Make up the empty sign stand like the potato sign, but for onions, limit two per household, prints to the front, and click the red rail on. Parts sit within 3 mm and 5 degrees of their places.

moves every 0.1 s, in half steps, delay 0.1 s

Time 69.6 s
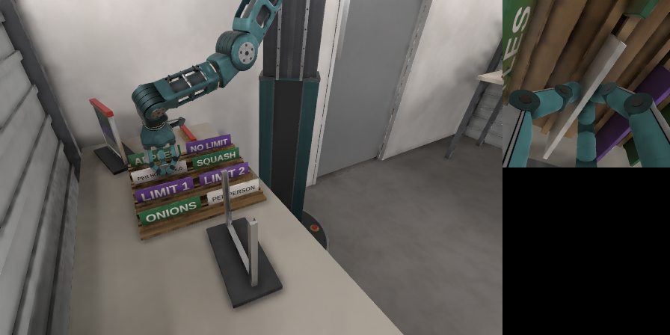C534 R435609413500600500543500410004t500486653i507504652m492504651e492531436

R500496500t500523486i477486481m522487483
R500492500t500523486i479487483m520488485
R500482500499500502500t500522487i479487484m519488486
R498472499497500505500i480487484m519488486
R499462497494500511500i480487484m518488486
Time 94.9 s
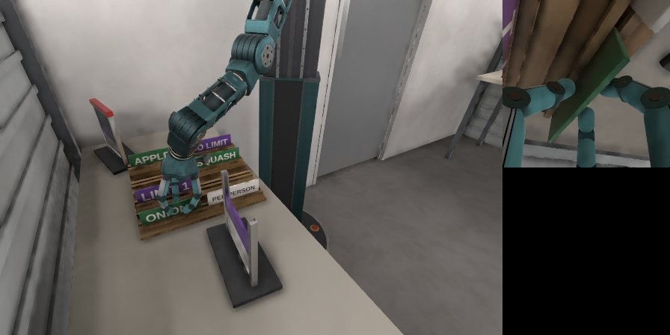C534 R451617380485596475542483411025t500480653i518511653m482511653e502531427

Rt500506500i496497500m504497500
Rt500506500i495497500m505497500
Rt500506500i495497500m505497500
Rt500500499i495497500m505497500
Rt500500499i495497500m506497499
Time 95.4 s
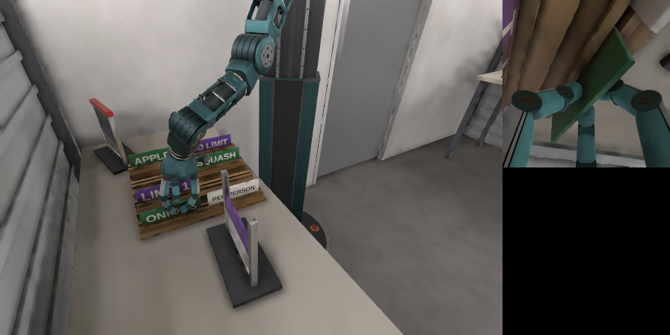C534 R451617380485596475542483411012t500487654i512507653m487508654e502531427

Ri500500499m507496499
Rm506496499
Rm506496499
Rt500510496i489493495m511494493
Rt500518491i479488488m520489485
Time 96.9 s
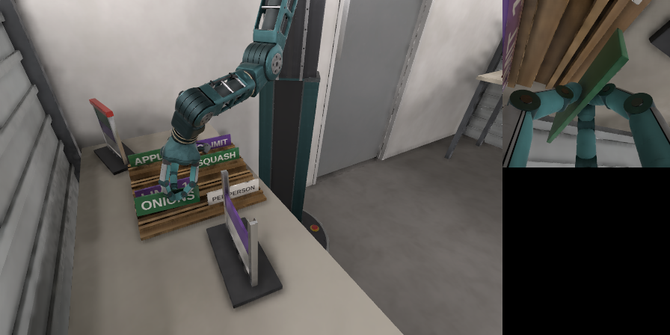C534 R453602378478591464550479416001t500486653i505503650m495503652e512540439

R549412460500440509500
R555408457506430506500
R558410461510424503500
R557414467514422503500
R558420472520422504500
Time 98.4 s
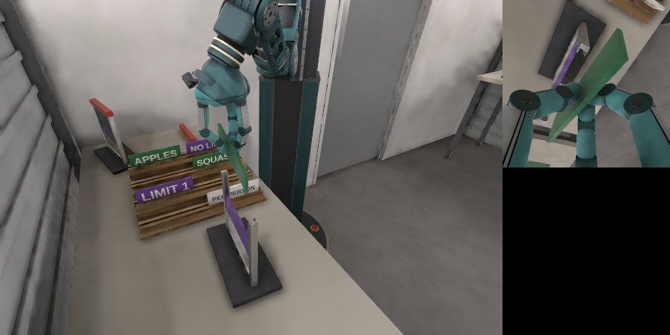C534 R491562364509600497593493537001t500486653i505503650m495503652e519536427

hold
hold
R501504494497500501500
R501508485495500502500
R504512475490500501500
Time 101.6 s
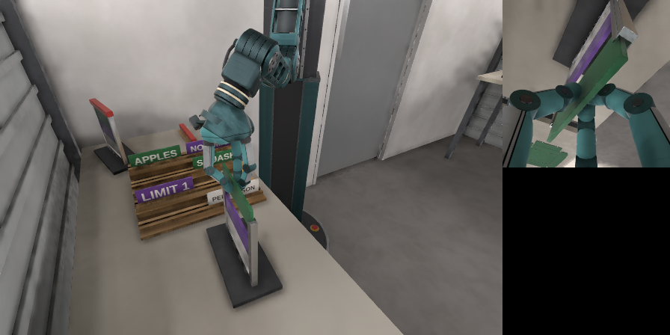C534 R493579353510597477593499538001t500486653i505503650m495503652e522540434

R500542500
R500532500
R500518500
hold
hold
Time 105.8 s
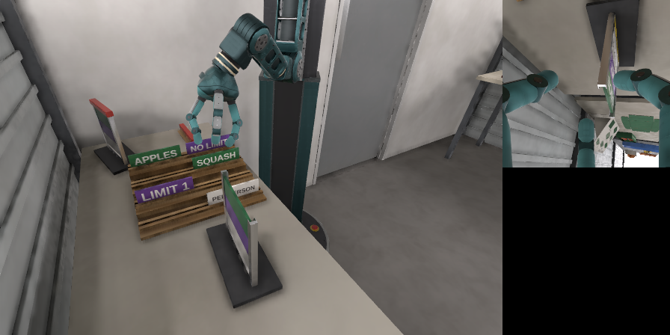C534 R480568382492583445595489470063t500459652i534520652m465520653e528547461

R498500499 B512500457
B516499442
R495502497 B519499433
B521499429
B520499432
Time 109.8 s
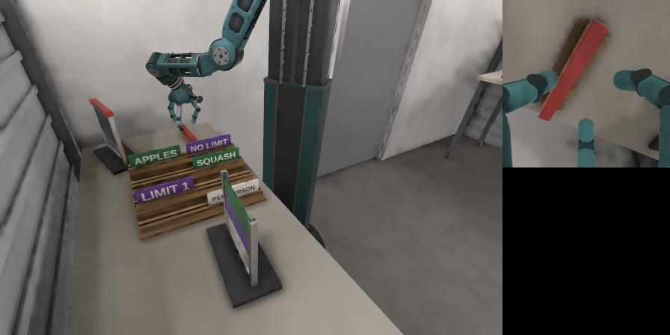C534 R430608497492600504414495450064t500459652i534520652m465520653e482538467

hold
hold
R499506502499500497500t500503500i498499500m502499500
R500516504498500495500t500506499i492495498m508495498
R498528508498502492500t500502500i499499500m502499500
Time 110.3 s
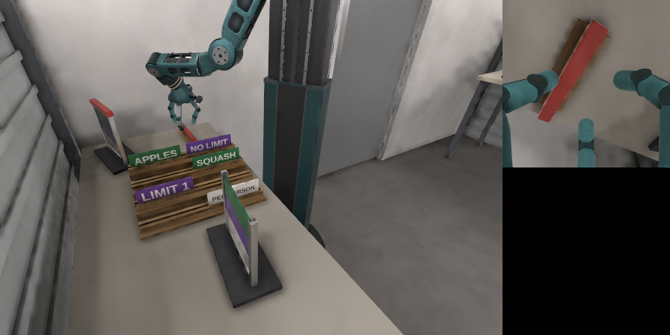C534 R430609498493600503414496450061t500461652i533519652m466520653e480536468

R498536508496502491500
R498536508498502492500
R499534506498500495500
R501532503499500497500
R502528501
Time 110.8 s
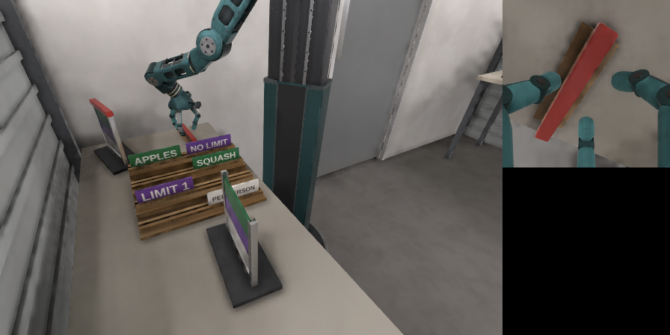C534 R430618499500600501413500451058t500462652i533519652m468519653e470529472

R501520498
R501512498
hold
R500502500
hold
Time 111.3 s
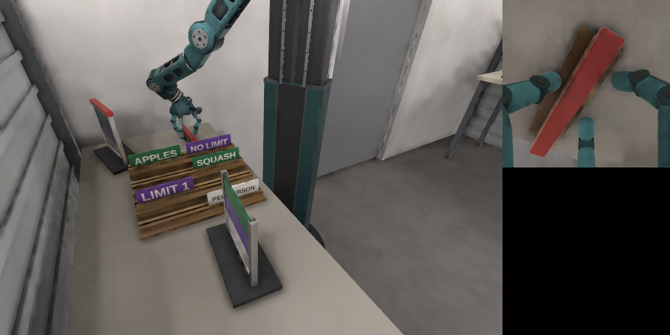C534 R430622499500600501413500451058t500462652i533519652m468519653e466527473

hold
Rt500502500i498499500m503499500
Rt500505500i496498500m504497500
hold
Rt500505500i496498500m504497500
Rt500505500i496498500m504497500
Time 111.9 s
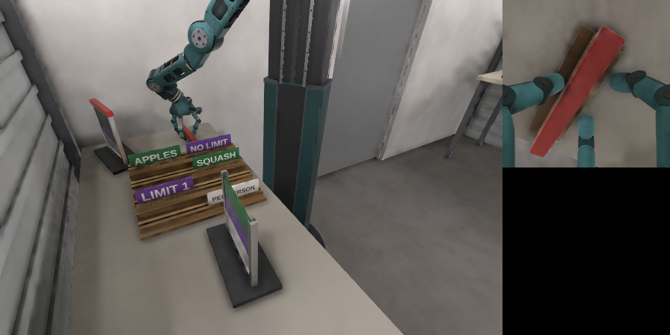C534 R430622499500600501413500451050t500467652i529517652m471516652e466526473

Rt500505500i496498500m504497500
Rt500505500i496498500m504497500
Rt500505500i496498500m504497500
Rt500505500i496498500m504497500
Rt500505500i496498500m504497500
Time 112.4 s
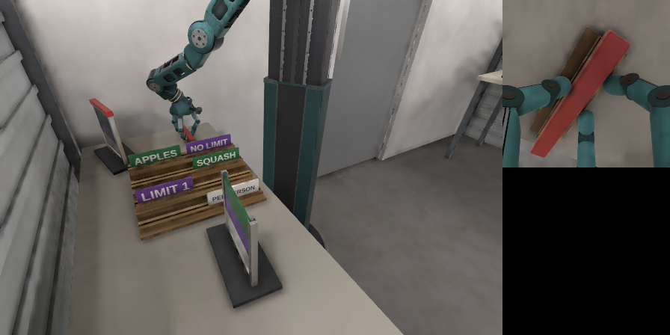C534 R430622499500600501413500451035t500475652i524514652m478513653e466526473

Rt500499500i496498500m504497500
Rt500499500i495497500m501500500
hold
Ri495497500
Ri495497500
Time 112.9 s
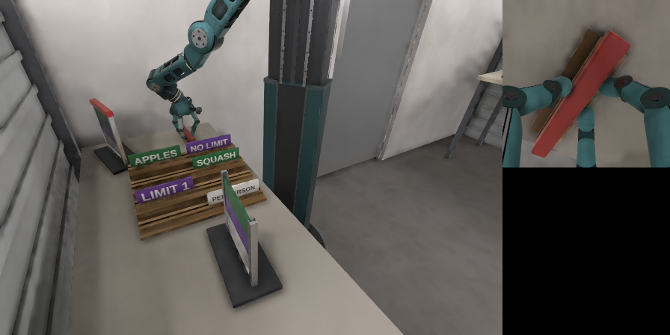C534 R430622499500600501413500451031t500474653i520511653m480511653e466526473

Ri494497499
Ri493496499
Ri493496499
Ri493496499
Ri493496498
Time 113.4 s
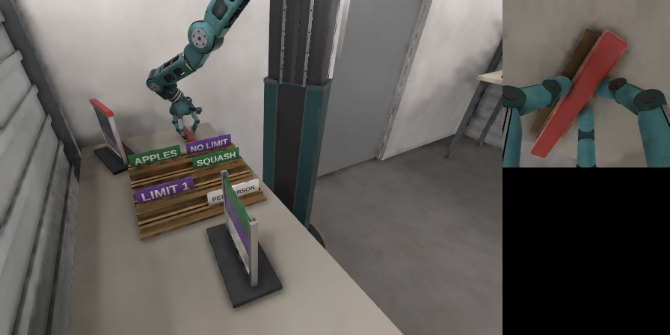C534 R430622499500600501413500451028t500473653i515509654m480511653e466526473

Ri492495498
Ri492495498
Ri492495498
Ri491495498
Rt500511496i487492492m510494496
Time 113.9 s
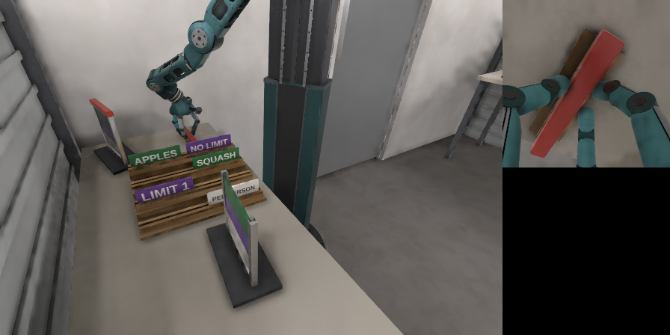C534 R430622499500600501413500451026t500472654i511507655m480511653e466526473

Rt500525488i471483476m527485483
Rt500537478i460477458m537478468
Rt500541475i459476455m530483472
R500498500t500543473i464479461m524486478
R500494500t500542475i464479462m524486479
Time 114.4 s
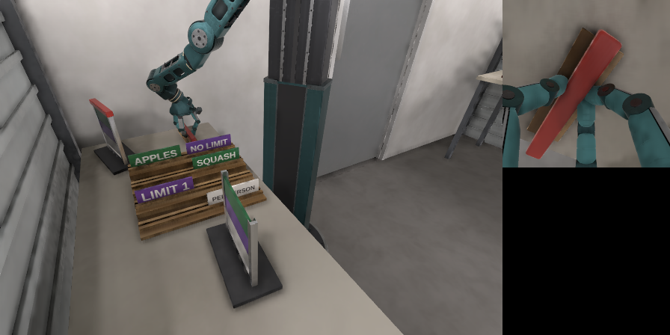C534 R430622499500600501413500451011t500471653i505503651m494503646e466526473

R498490499i464478462
R495480493496494500500i465478462m524485479
R490470481492486498500i465478461m523485479
R483458456485472499500t500542474i465477461m523485479
R477448433479456497500i465477461m523485479
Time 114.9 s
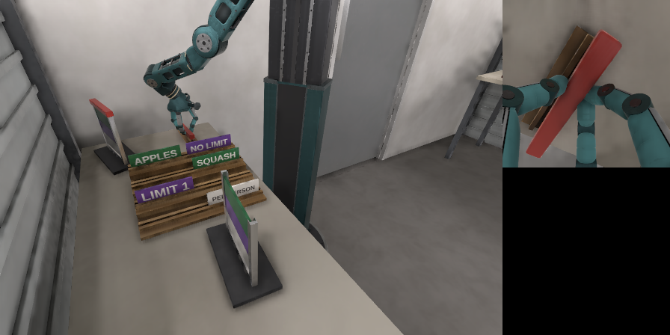C534 R428615495501600495418498442011t500471653i505503651m494503646e471530470

R474442409471442498500i465477461m523485479
R476442394467434498500i465477461m523484479
R482444386466430500500i466476461m522484479
R486442383467428502500i466476462m522484480
R492444380468430505500i466476462m522484480
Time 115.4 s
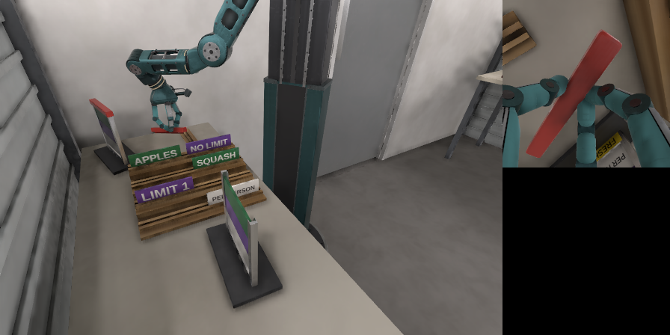C534 R423600467512595471463478410011t500471653i505503651m494503646e475535461

R498446378468434508500i466476462m522484480
R505450378470436509500i466475462m521484481
R508450377471438512500i467475462m521484481
R512452377474440513500i467475462m521484481
R520456379476444514500t500542473i467475462m521484481
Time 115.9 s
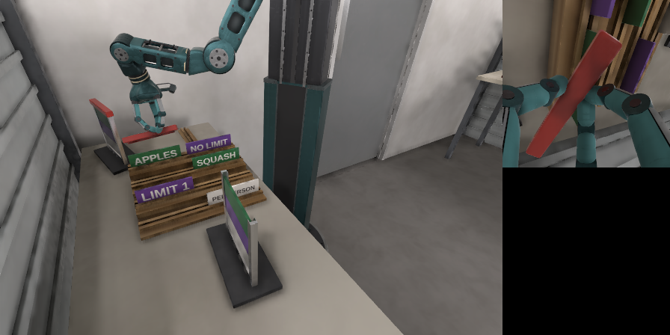C534 R425587435525588459519454413011t500471653i505503651m494503646e479537451

R530458378480446516500i467475462m520484481
R539460378484446516500i467475462m520484482
R549464381489448517500i467475462m520483482
R557466383493448517500i467474462m519483482
R567470389499448518500i467474462m519483482
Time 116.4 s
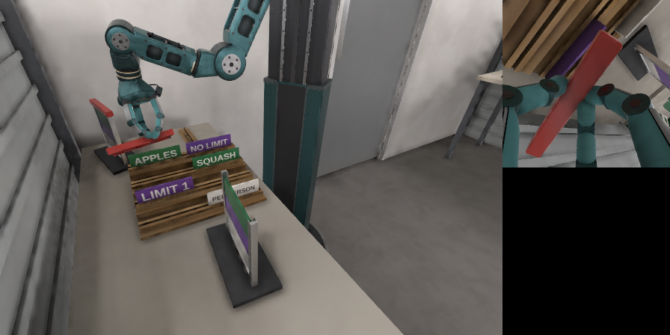C534 R436577404531587463563452440011t500471653i505503651m494503646e486539440

R578472394504446518500i468474463m519483483
R588474400507444520500i468474462m518483483
R597476405511442522500i468474462m518483483
R605476411514442524500t500543473i468474462m518483483
R610476419518440526500i468474463m518483484
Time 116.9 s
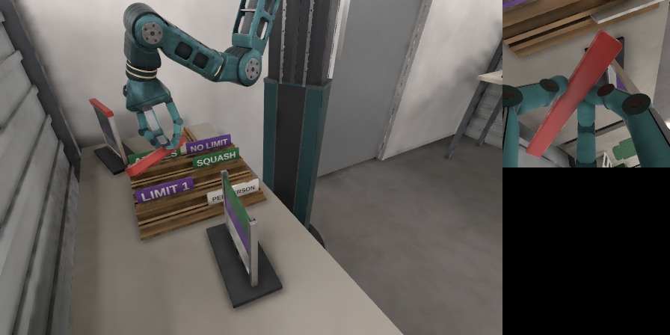C534 R459571379527595487593471477011t500471653i505503651m494503646e497540428

R614476428518440526500i468474463m517483484
R618476434517440527500i468473463m517483485
R616476445517442527500i469473463m517483485
R610482457516446525500i469473463m516483485
R588494473513458518500i469473463m516483485
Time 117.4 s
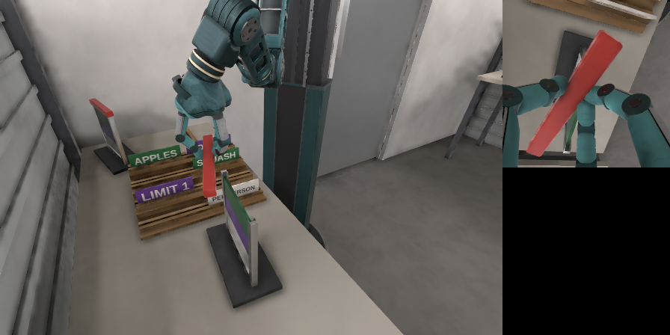C534 R488565364502599512597495525011t500471653i505503651m494503646e513538419

R561504483507472513500i469473463m516483485
R533510493503484506500i469473463m515483485
R513512498i469473463m515483486
R502510501t500543472i469473463m515483486
R500504500i470472463m514483486
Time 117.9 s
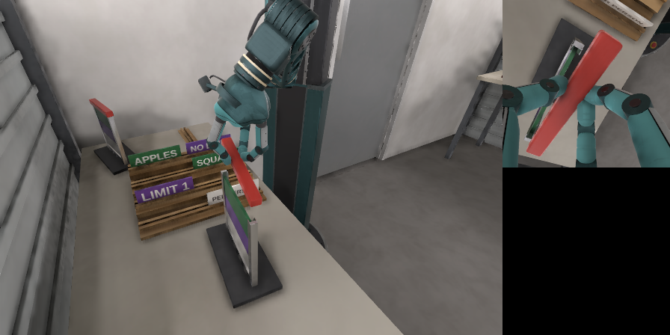C534 R496567362494599515592500539011t500471653i505503651m494503646e518539419

Ri470472464m514483487
Ri470472464m514483487
R498500499498500499500i470472464m513483487
R496506495494500499500i470472464m513483488
R496512491490498497500i470472464m513483488
R494518485486498497500i471472464m512483488
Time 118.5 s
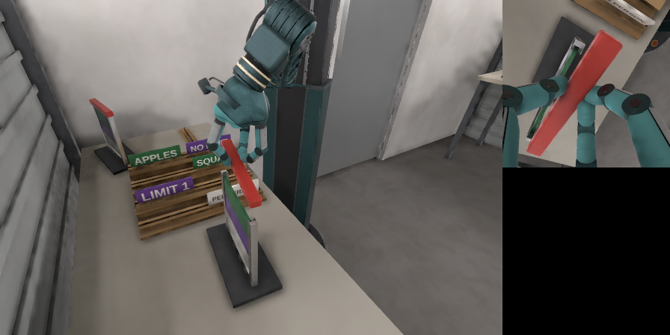C534 R496568361495599513592500539011t500471653i505503651m494503646e518539420

R493520480482496495500i471472464m512483488
R492520482484496496500i471471464m512483488
R494516485488498498500i471471465m511483489
R498514492492500498500i471471464m511483489
R499514497i471471464m511483489
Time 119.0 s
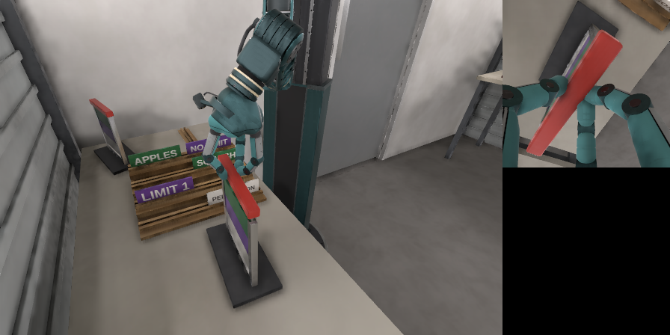C534 R494572356498600500591502541011t500471653i505503651m494503646e517541424

R501512498i471471464m510483489
R502508496i471471465m510483490
R501506498497500501500i471471465m510483490
R500508500494500499500t501543471i471471465m510483490
R499510502i471471465m509483490
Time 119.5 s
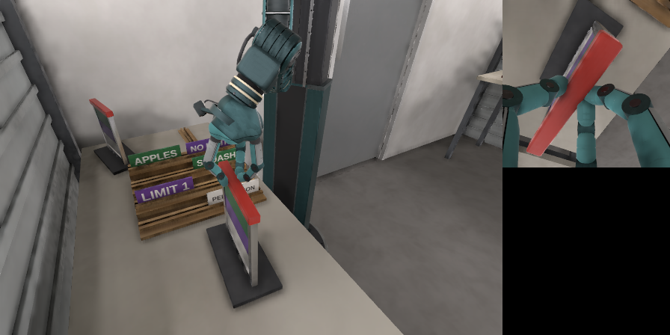C534 R495575356498600498591502541011t500471653i505503651m494503646e517542426

R499512502496500498500i471471465m509482490
R499514502i471471465m509482490
R500520500i471471465m509482490
R501524498i472472466m508482491
R501528498t500541477i463479459m527484474
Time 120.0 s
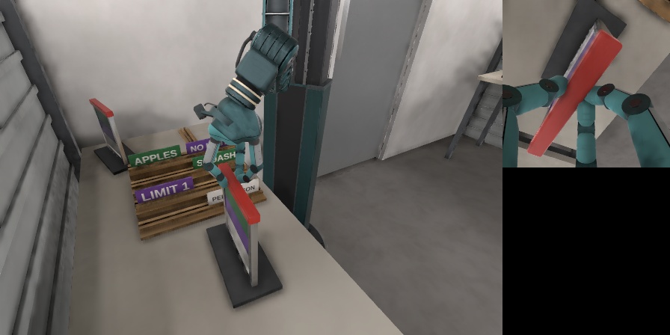C534 R494576356499600495591503540011t500471652i505503651m494503646e517542427

hold
hold
R499520497t500533484i470483472m521488482
R499514497t500512496i488493492m508495495
R499506497t500499500i501500500m499500500
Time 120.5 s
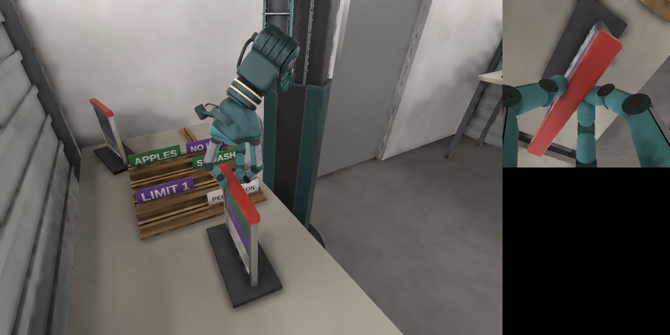C534 R494577356499600495591503540011t500471652i505503651m494503646e517542427

R499502497t500499500
R499500497t500499500i501501500m498501500
R498498499t500499500i501501500
R498492499t500495500i506504500m492505502
R500482500t500488500i519511500m479512505
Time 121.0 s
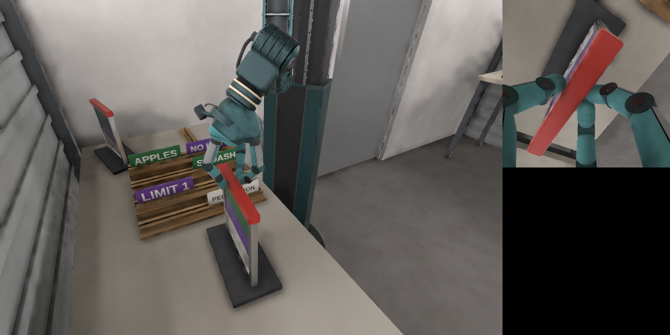C534 R495576356499600496591502541017t500467653i508505651m492505646e517542427

R500464500t500485500i532518499m474515505
R501450503495500502500t500488499i525515500m479512503
R503438506486500504500t500495500i513508501m488507502
R507434513477500505500t500501500i503502501m495503501
R507432520462500511500t500503500
